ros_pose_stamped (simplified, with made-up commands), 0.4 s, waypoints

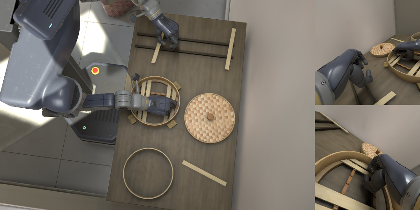R 408 -97 17, 32 12 -94, 95 3 32, 9, tips 18 30 106, 18 63 108, 6 44 71, -10 41 63, -22 40 56. L 379 122 137, 20 -47 -86, -87 32 -37, 8, tips 18 -30 106, 18 -64 108, 6 -43 74, -10 -40 66, -21 -39 60. Base. Camera 425 -422 1463, -4 21 -98, 99 14 -1
right_pose: {position: {x: 0.4076, y: -0.0968, z: 0.0173}, orientation: {x: 0.679, y: 0.713, z: 0.154, w: 0.077}}
right_gripper: {position: 0.0086}
right_thumb: {thumb_x: 0.0182, thumb_y: 0.0301, thumb_z: 0.1064}
right_index: {index_x: 0.0181, index_y: 0.0635, index_z: 0.1081}
right_middle: {middle_x: 0.0064, middle_y: 0.0440, middle_z: 0.0713}
right_ring: {ring_x: -0.0097, ring_y: 0.0409, ring_z: 0.0626}
right_little: {little_x: -0.0216, little_y: 0.0399, little_z: 0.0564}
left_pose: {position: {x: 0.3792, y: 0.1218, z: 0.1366}, orientation: {x: 0.521, y: -0.812, z: 0.260, w: 0.046}}
left_gripper: {position: 0.0081}
left_thumb: {thumb_x: 0.0176, thumb_y: -0.0303, thumb_z: 0.1063}
left_index: {index_x: 0.0181, index_y: -0.0637, index_z: 0.1078}
left_middle: {middle_x: 0.0063, middle_y: -0.0432, middle_z: 0.0739}
left_ring: {ring_x: -0.0095, ring_y: -0.0400, ring_z: 0.0659}
left_little: {little_x: -0.0209, little_y: -0.0394, little_z: 0.0598}
base: {forward: 0.0000, left: 0.0000, turn_left: 0.000}

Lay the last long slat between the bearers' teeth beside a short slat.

right_pose: {position: {x: 0.4076, y: -0.0978, z: 0.0195}, orientation: {x: 0.680, y: 0.713, z: 0.155, w: 0.075}}
right_gripper: {position: 0.0090}
right_thumb: {thumb_x: 0.0180, thumb_y: 0.0303, thumb_z: 0.1063}
right_index: {index_x: 0.0176, index_y: 0.0633, index_z: 0.1081}
right_middle: {middle_x: 0.0064, middle_y: 0.0440, middle_z: 0.0739}
right_ring: {ring_x: -0.0097, ring_y: 0.0399, ring_z: 0.0653}
right_little: {little_x: -0.0207, little_y: 0.0387, little_z: 0.0592}
left_pose: {position: {x: 0.3784, y: 0.1233, z: 0.1350}, orientation: {x: 0.524, y: -0.811, z: 0.258, w: 0.047}}
left_gripper: {position: 0.0108}
left_thumb: {thumb_x: 0.0176, thumb_y: -0.0283, thumb_z: 0.1063}
left_index: {index_x: 0.0171, index_y: -0.0657, index_z: 0.1078}
left_middle: {middle_x: 0.0063, middle_y: -0.0433, middle_z: 0.0737}
left_ring: {ring_x: -0.0096, ring_y: -0.0400, ring_z: 0.0656}
left_little: {little_x: -0.0207, little_y: -0.0394, little_z: 0.0600}
